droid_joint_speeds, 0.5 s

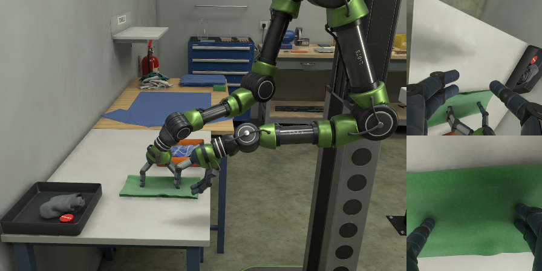R joints -30 12 68 -26 -47 -138, 536 0 21, -1 0 -100, -100 0 1, 112, tips 0 -65 146, 12 64 147, -12 64 146. L joints -6 -31 115 -39 -17 -127, 431 204 130, 52 -7 -85, 84 23 49, 42, tips 0 30 145, 12 -29 147, -12 -29 146. Torso joints 760. Base. Camera 381 1200 686, 0 -93 -37, -100 -1 1

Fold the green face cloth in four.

[0.00, 0.00, 0.00, 0.00, 0.00, 0.00, 0.12, 0.000, 0.000, 0.000, 0.000, 0.000, 0.000, 0.000, 0.000, 0.000, 0.00, 0.00, 0.00, 0.00, 0.00, 0.00, 0.66, 0.000, 0.000, 0.000, 0.000, 0.000, 0.000, 0.000, 0.000, 0.000, 0.000, -0.029, 0.000, 0.000]
